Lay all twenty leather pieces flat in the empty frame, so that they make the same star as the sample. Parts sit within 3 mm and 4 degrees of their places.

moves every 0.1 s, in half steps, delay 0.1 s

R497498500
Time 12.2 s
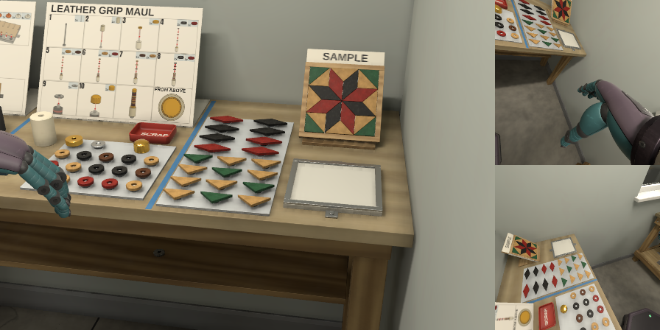C529 R428600401500600500587500549096t515488623i521606624m504606625r487607622l472604602e368470396

Rm500498500
Ri498500500m500481499r500489501l500498501
Ri496500500m500456485r500458494l502476507
Ri495500500m502445462r502437467l506446496
Rm502459456r503449447l507439468
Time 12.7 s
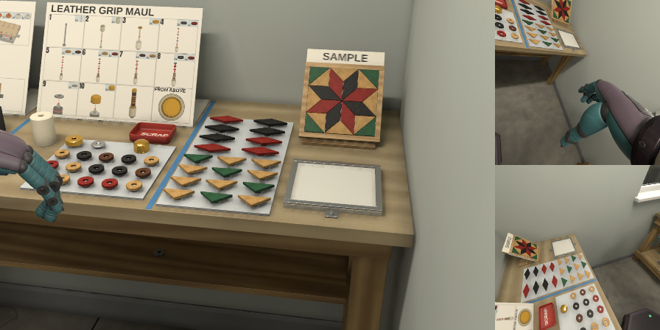C529 R427600401500600500587500549086t515488623i518605624m504573618r487578620l473590608e368470396

Ri498500500m502482469r502476456l505461455
Rl501489465
Rm500499493r500500496l500501483
Rt500501500i500499500r500501495
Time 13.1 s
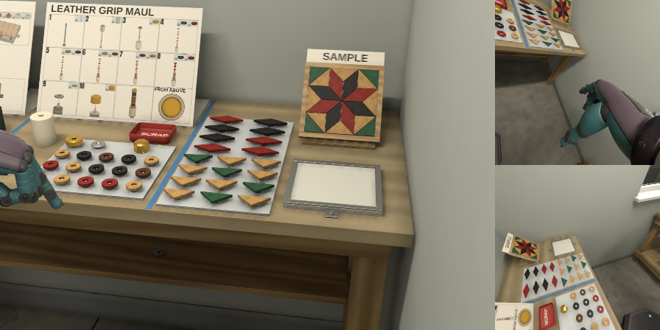C529 R427600401500600500587500549071t515488623i516605624m506544579r490539570l478539564e367470396

R499500502t500511501i500489501r500501496l501500497
R500500507t500514501i500488501
R500500510t500514499i499485495
Rt500511493i500486488
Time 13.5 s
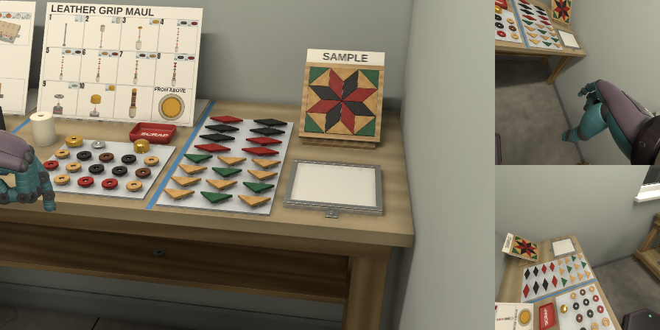C529 R428600401500600500587500549054t515499624i516594625m506544575r490540566l479539560e368470396

Rt500513485i500486483
Rt500511485i501490488
Rt501511489i501492494
Rt501505495i501497499
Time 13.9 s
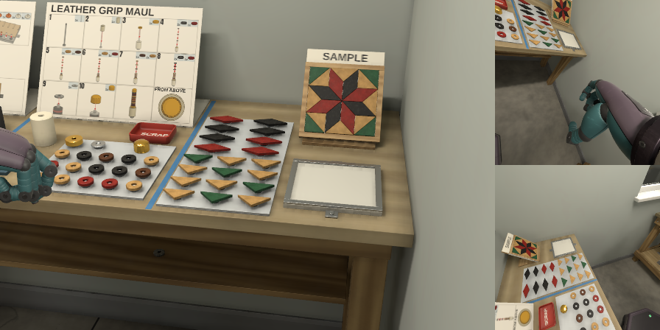C529 R428600402500600500587500549030t516515610i516576608m506544575r490540566l479539560e368470396

Rt501505498i500499499
Rt501506498i501496498m500500498r500500498l500500498
Rt500501499i500497499m500500499r500500499l500500499
R496498499t500504499i501493499m500500497r500500498l500500498
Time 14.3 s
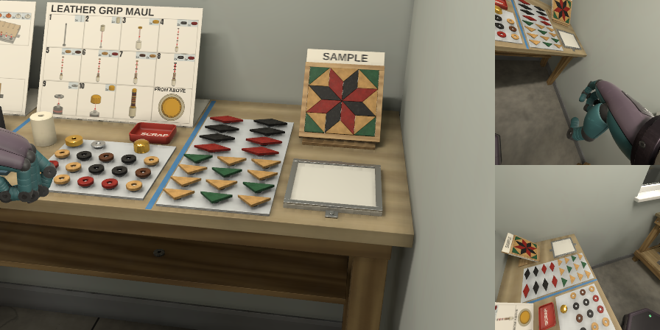C529 R428600402500600500587500549020t517522606i517572606m506544574r490540565l479539559e368470396

Rt500498501i500501501m500500501r500500501l500500501
Rt500502500i500498500m501500500r500501500l501500500
Rt500498501i499504501m500500502r500500501l500500501
Rm500500501
Rl500500501
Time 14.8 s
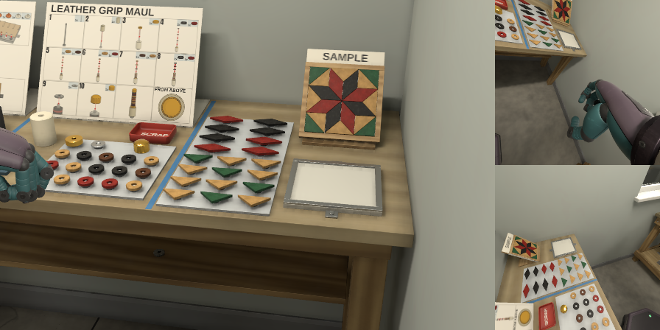C529 R427600402500600500587500549018t517523606i517570607m506543574r490540565l479539559e367470396

hold
R499500502
R504498505
R510498510500502497500
R517496515501504496500e507502510
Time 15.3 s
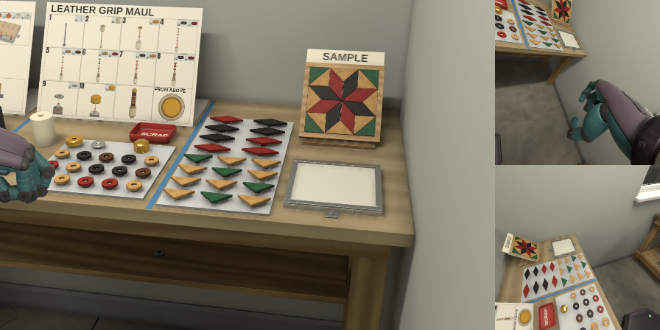C529 R428600402500600500587500549021t517521607i517572607m506543574r490540566l479539560e368470396

R521496518502506494500e511502515
R527496524500506493500e515502521
R530494530501508491500e515502523
R534494535501510491500e516502526
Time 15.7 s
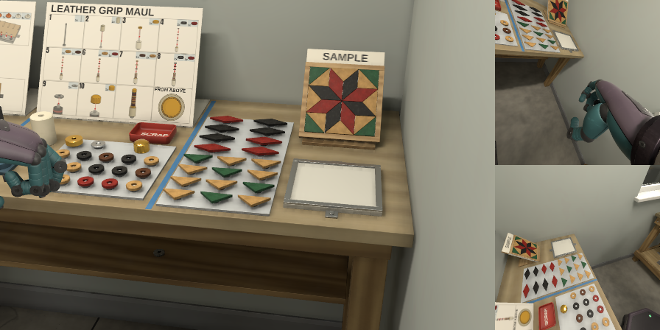C529 R431600405503600501588497547021t517521607i517572607m506543574r490540566l479539560e369470399

R537494537500510490500e518502530
R539494541500512490500e518502536
R539494545500512490500
R538494550500514493500
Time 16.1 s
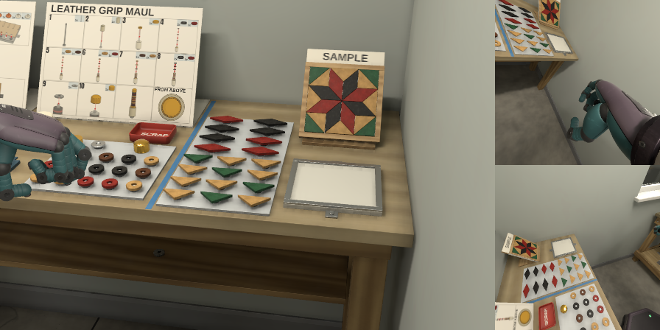C529 R438599411508600501591492542021t517521607i517572607m506543574r490540566l479539560e372471403

R535496550500514493500
R533498554499516494500e517504552
R527500554499518494500e516504553
R522500558498518496500e512504555
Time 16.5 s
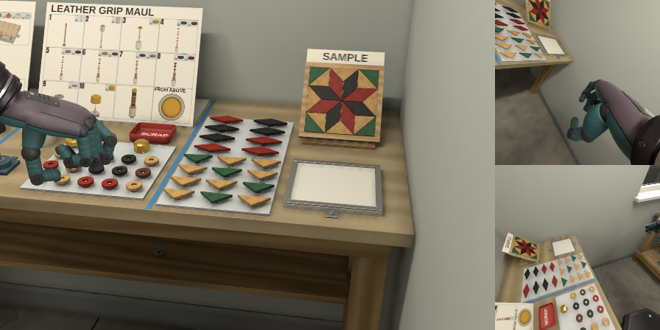C529 R445598420512599500593489534021t517521607i517572607m506543574r490540566l479539560e375471411

R516502559500518497500e510504557
R511502560498516499500e508504560
R505504561500516500500e505504561
R500506562499516502500e502504561
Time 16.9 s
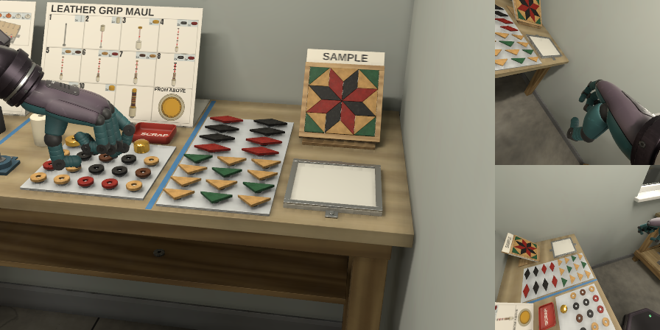C529 R449599430513599498596488524021t517521607i517572607m506543574r490540566l479539560e377472420

R494508562500516503500e500506562
R488510563501516506500e498506560
R484512563502514507500e495506558
R480512562501514508500e492506556
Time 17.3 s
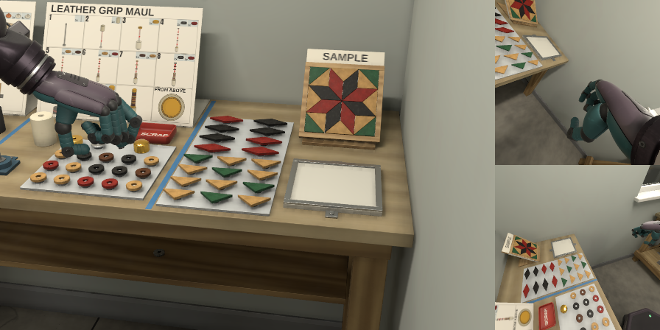C529 R448600440511599497598489515021t517521607i517572607m506543574r490540566l479539560e377473430

R476510560501512508500e491504553
R473510557502510507500e489504549
R472510552502510507500e489504546
R472510549502508507500e488504541
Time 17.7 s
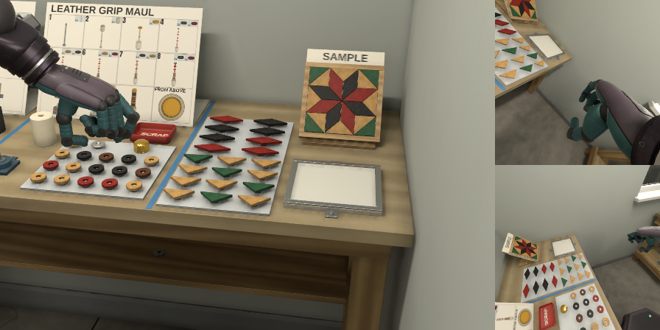C529 R445602451507600497599494508021t517521607i517572607m506543574r490540566l479539560e376473439

R475508544502508507500e488504536
R476506540502506507500e489502532
R479504532504504505500
R483504527502504504500
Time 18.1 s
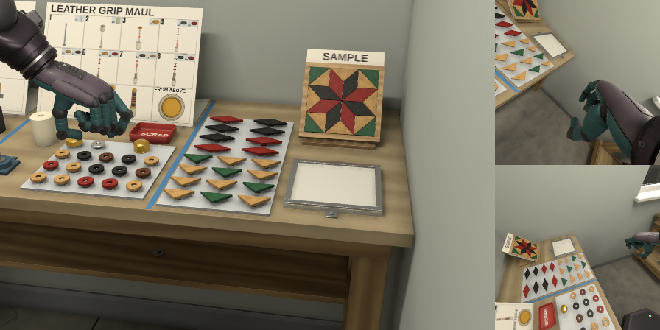C529 R440604459503600499600497503021t517521607i517572607m506543574r490540566l479539560e374474445

R486504519502502504500
R491502513
R494500505
hold
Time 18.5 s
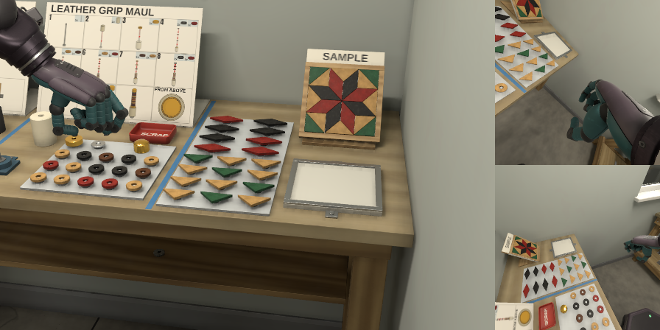C529 R438605463500600500600500502021t517521607i517572607m506543574r490540566l479539560e373474449

hold
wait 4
R501498496
hold
hold
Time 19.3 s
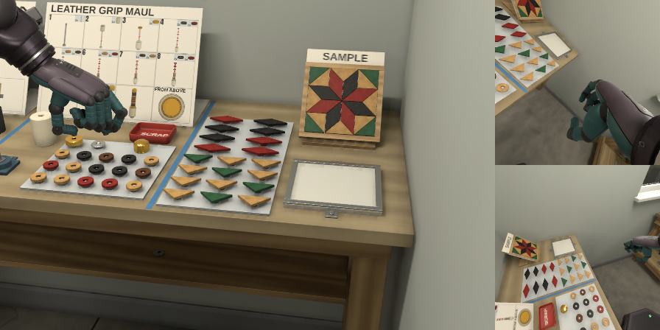C529 R438605464500600500600500502021t517521607i517572607m506543574r490540566l479539560e372474449

hold
R497500498
B502499500
B507497502
B515494503
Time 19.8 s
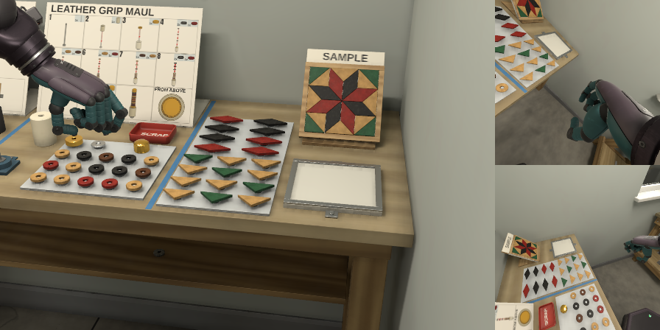C529 R438605464500600500600500502021t517521607i517572607m506543574r490540566l479539560e373474449

B523490505
B530487506
B537485508
B543483509
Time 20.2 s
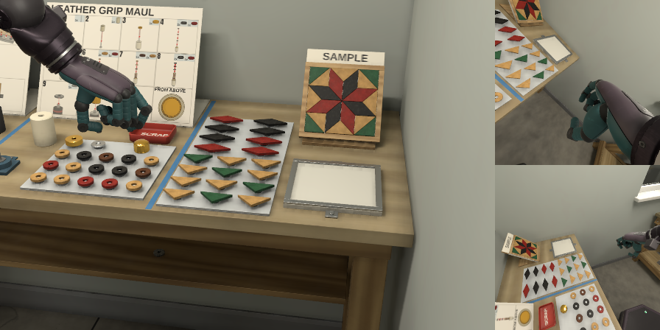C529 R449605467500600500600500503021t517521607i517572607m506543574r490540566l479539560e382474451

B548481510
B552478511
B557477512
B560476512
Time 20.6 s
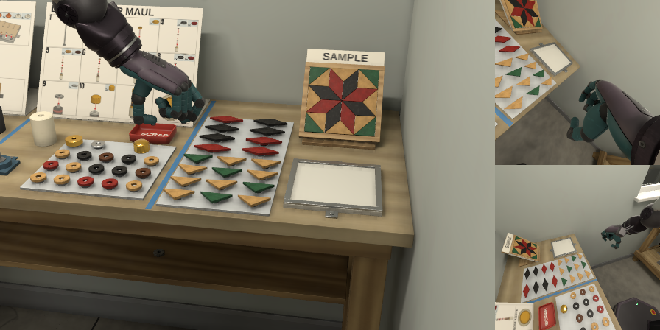C529 R471605475500600500600500507021t517521607i517572607m506543574r490540566l479539560e403474456

B562475513
B564474514
B565473514
B564473513
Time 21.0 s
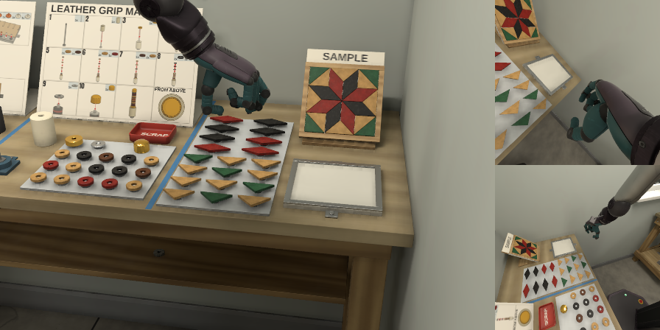C529 R498605485500600500599500511021t517521607i517572607m506543574r490540566l479539560e431474464

B563474513
B561476513
R499498499 B558477512
B555478511
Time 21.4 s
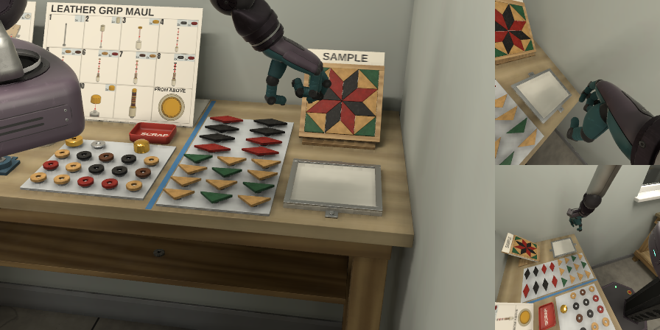C529 R525605497500600500599500515021t517521607i517572607m506543574r490540566l479539560e458474473

B550479510
B545481509
B539484508
B533487507
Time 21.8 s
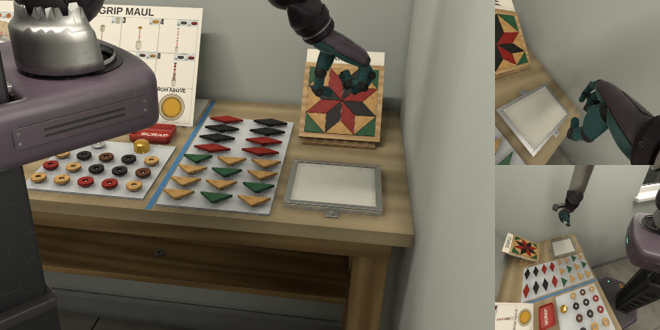C529 R545605506500600500598500518021t517521607i517572607m506543574r490540566l479539560e481474481

B526490506
B518492504
B511495502
hold
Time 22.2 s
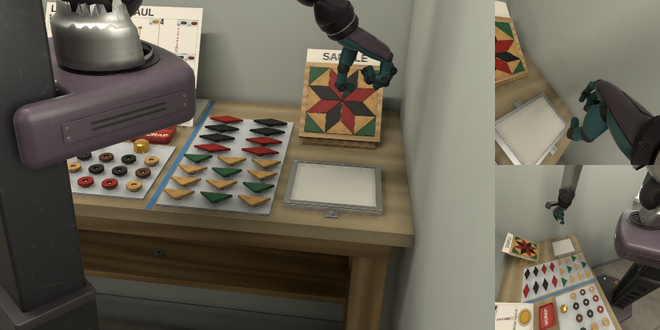C529 R555605511500600500598500519021t517521607i517572607m506543574r490540566l479539560e492474485

hold
R494502500500498500500
R480514502500490500500
R463528508500478500500
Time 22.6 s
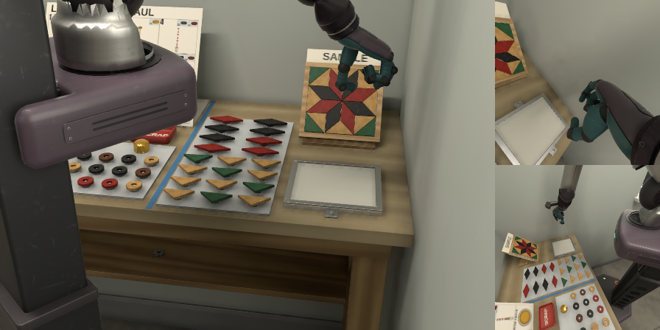C529 R554605512500600500598500520021t517521607i517572607m506543574r490540566l479539560e493474486

R436546511500462500500
R416556517500450500500
R402564522501442501500
R396566525501440501500
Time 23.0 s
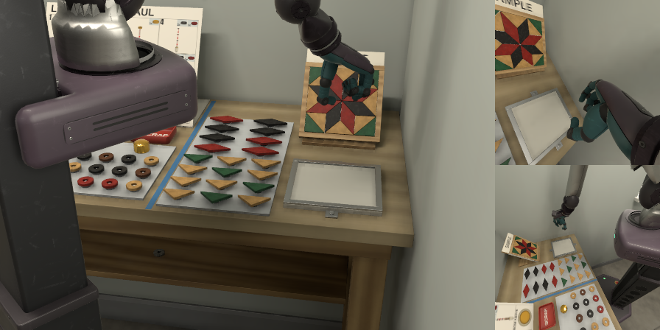C529 R544613514500600498591500541021t517521607i517572607m506543574r490540566l479539560e501477480

R395568523503440503500
R395570523501440501500
R395570523501438501500
R395570523501438501500
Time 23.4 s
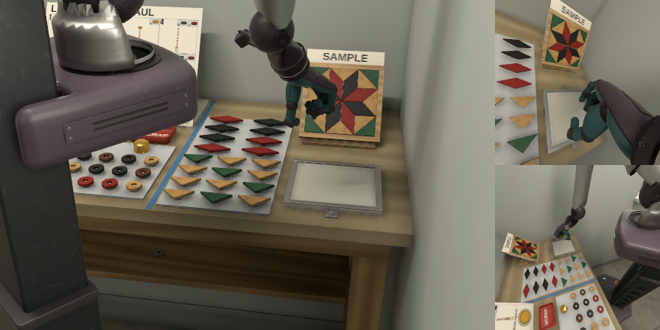C529 R526625518500600498571501570021t517521607i517572607m506543574r490540566l479539560e513486477

R395570520501440501500
R395570520501440501500e543586528
R396570522501440501500e536586535
R399570522501440501500e526586542
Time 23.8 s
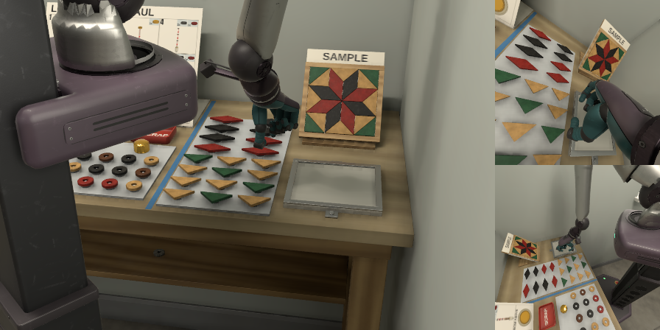C529 R509637522500600498542501591021t517521607i517572607m506543574r490540566l479539560e521499481

R402566519499444501500e515580547
R412558515500450500500e506572547
R432544513500460500500
R452532507500472500500
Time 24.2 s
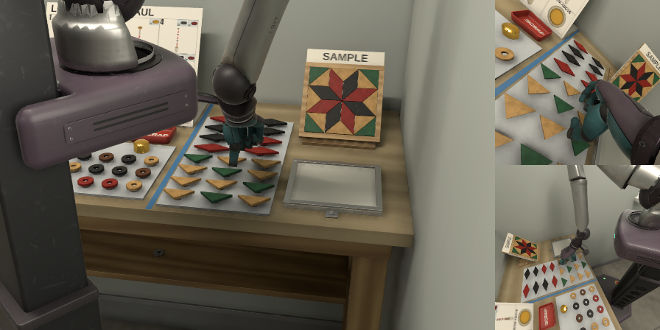C529 R493648526500600498511502599021t517521607i517572607m506543574r490540566l479539560e524513489

R473518504500484500500
hold
hold
hold
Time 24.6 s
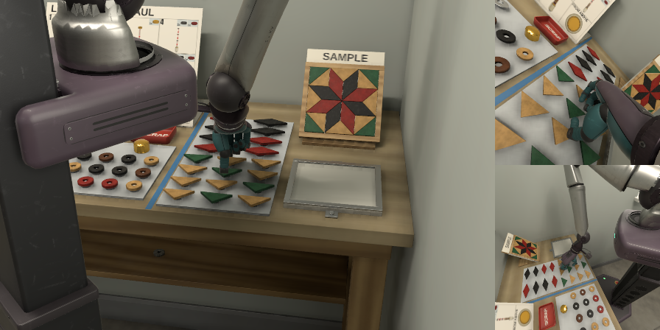C529 R488651527500600498501502600021t517521607i517572607m506543574r490540566l479539560e524518493

hold
hold
hold
R500498500
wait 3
R501510499
R503522497501500501500
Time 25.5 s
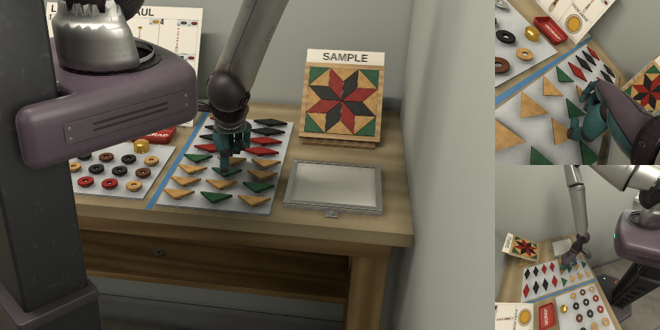C529 R488651527500600498501502600021t517521607i517572607m506543574r490540566l479539560e524518493

R503528497
R502524496
R500514497
R500508497t501505500i501495501
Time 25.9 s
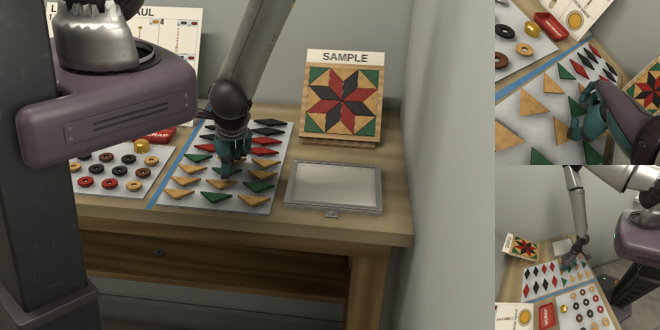C529 R489655527500600498501502600021t517521607i517572607m506543574r490540566l479539560e525522493

hold
Ri501495500
Rt500501500i500499500
Rt499499499i500497499m500500499r500500499l500500499
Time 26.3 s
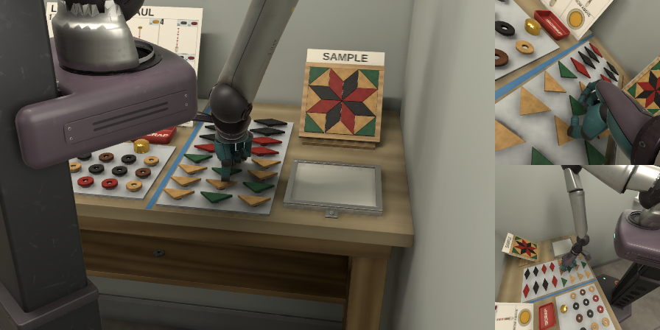C529 R489656527500600498501502600016t517525607i517569608m506543574r490540566l479539560e526523493

Rm500500497r500501498l500500498
R499498499t500501499i500497499r500500497l501500497
R499488499m500500497
R502476496500502500500m500500498r500501498l500501498
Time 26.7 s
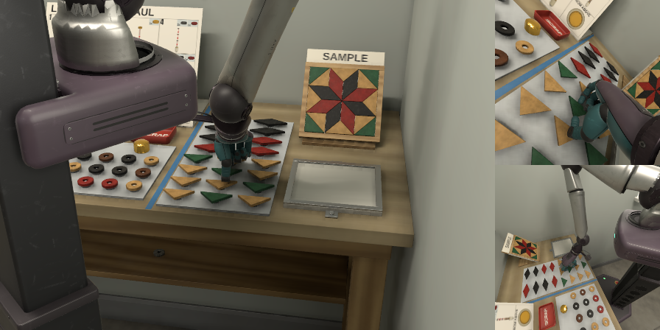C529 R489656527500600498501502600017t517523606i517567608m506543572r490540564l479539558e526523493

R520468483500514500500m500500498
R544468468500530500500r500501499
R573478449500548500500
R596488433500564500500
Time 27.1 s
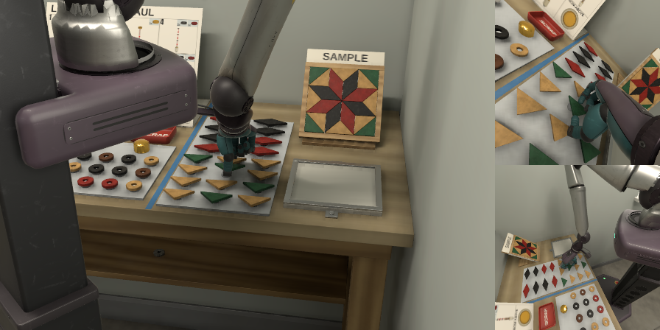C529 R492652525500600498508502600016t517524607i517567608m506544570r490541562l478540556e526519491

R609496423499572501500
R613498419499576501500e527496424
R608504424500572500500e524498433
R598508431499564499500e520502442
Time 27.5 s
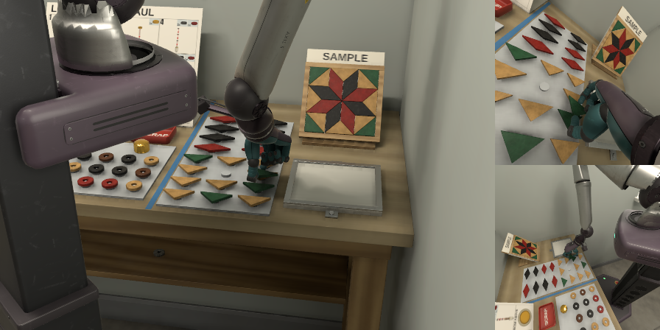C529 R509651513498600498546502589016t517524607i517567608m506543569r490541562l478540556e530516479

R576512446499550499500e514506462
R555512462499536499500
R529508478
hold
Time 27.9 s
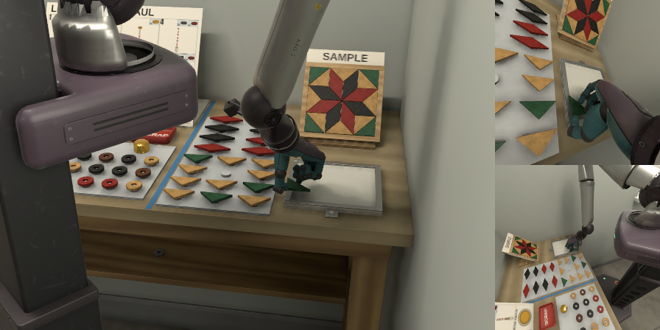C529 R523652504498600499572503570016t517524607i517567608m506543569r490541562l478540556e533517470

R502500496500504500500
hold
hold
hold
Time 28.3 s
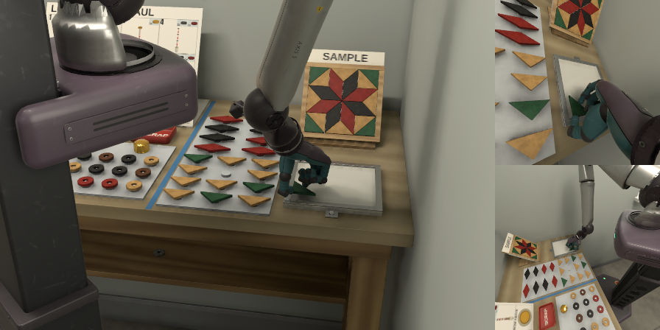C529 R525653502498600499575503567016t517524607i517567608m506543569r490541562l478540556e534518470

hold
R500506500497500500500
R499512501496500501500
R499516501
R500514500
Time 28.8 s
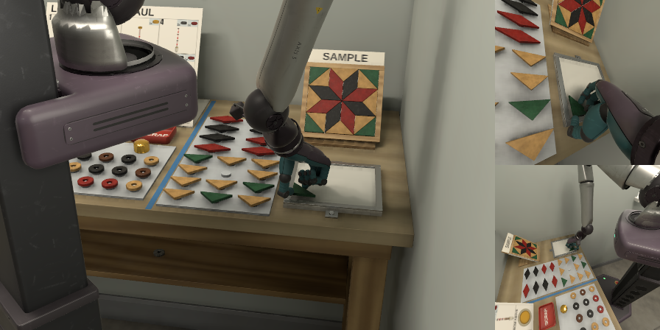C529 R525654503497600497575504566016t517524607i517567608m506543569r490541562l478540556e533518471

R499510499
R499506499
R499502499i500499500
Rt500499500i500501500
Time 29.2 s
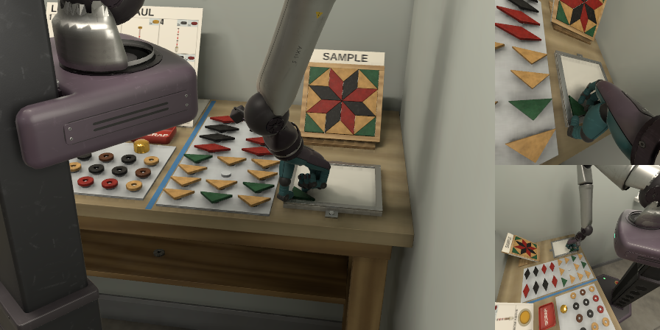C529 R525656503497600497575505566016t517524607i517568608m506543569r490541562l478540556e534520472

Rt500496501i500503500
Ri500504500
Rt500498500m500500502r500500502l500500501
Rm500500503l500499502
